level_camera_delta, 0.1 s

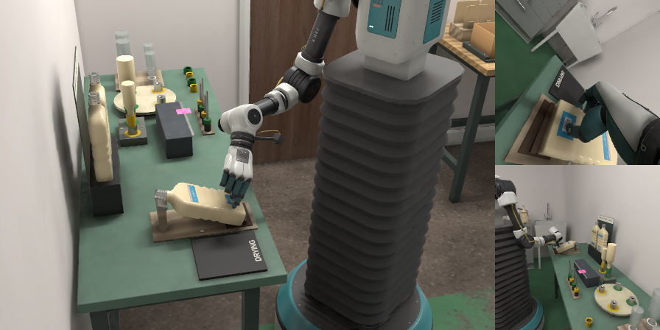R -25 907 1272, -30 93 -20, 14 -16 -98, 25, tips 16 17 124, 15 70 125, 6 43 74, -10 41 65, -21 40 59. Base. Camera 987, 1 53 85, 100 -1 0

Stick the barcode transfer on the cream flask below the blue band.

R502497505505498501498t499503500i500498500m500500499r500499500l500499501 B500500500
